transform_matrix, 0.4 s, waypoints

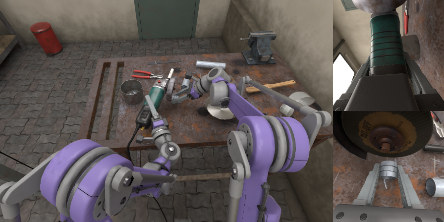R 581 -85 22, 23 66 -71, 94 -34 -2, 35. L 497 41 96, 95 30 3, 1 6 -100, 60. Camera 32 -5 665, 59 -4 -80, -7 -100 0
right matrix: 0.256 0.939 0.228 0.581 0.667 -0.342 0.661 -0.085 0.700 -0.017 -0.714 0.022; gripper: 0.035
left matrix: 0.300 0.008 0.954 0.497 -0.952 0.061 0.299 0.041 -0.056 -0.998 0.026 0.096; gripper: 0.060

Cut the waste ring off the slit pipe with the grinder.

right matrix: 0.258 0.940 0.225 0.581 0.675 -0.342 0.654 -0.085 0.692 -0.016 -0.722 0.016; gripper: 0.025
left matrix: 0.326 0.024 0.945 0.493 -0.945 0.052 0.324 0.034 -0.041 -0.998 0.039 0.097; gripper: 0.050
